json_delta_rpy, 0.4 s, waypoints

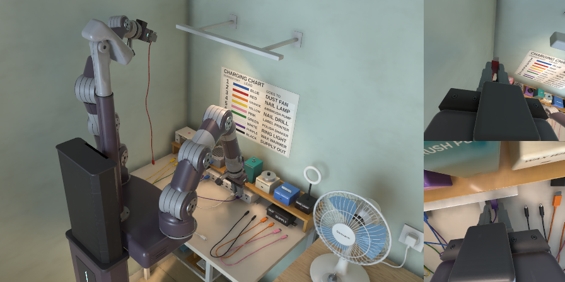R 501 -100 57, 26 0 -96, -1 -100 0, 19. L 379 318 674, 87 28 -42, 26 -96 -11, 15. Base. Camera -642 -956 1154, 64 57 -51, 69 -73 4

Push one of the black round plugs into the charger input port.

{"right": {"position": {"x": -26.1, "y": -24.5, "z": 49.7}, "rotation": {"roll": 0.0, "pitch": 0.4, "yaw": 2.3}}, "left": {"position": {"x": -0.6, "y": 0.3, "z": 0.1}, "rotation": {"roll": 0.0, "pitch": -0.1, "yaw": 0.0}, "grip": 0.00}, "base": {"forward": -0.1, "left": 0.0, "turn_left": 0.0}}
